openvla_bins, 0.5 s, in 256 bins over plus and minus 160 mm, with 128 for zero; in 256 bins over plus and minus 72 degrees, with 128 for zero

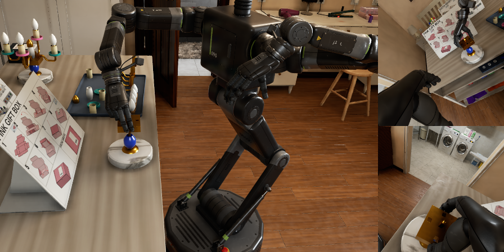R -205 -15 1238, 19 81 56, 14 54 -83, 70, tips 15 5 125, 23 90 126, 6 90 125, -10 43 56, -22 42 51. L 168 -86 1051, -6 85 52, 97 -7 22, 96, tips 15 12 123, 21 -106 124, 4 -106 125, -13 -107 122, -28 -104 102. Base. Camera 1652, 5 -85 -52

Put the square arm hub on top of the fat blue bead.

128 150 142 128 120 122 147 128 128 128 128 128 128 128 128 128 128 128 128 128 128 128 128 128 128 128 128 128 255 128 128 128 128 128 128 128 128 128 128 128 128 128 128 128 128 128 128
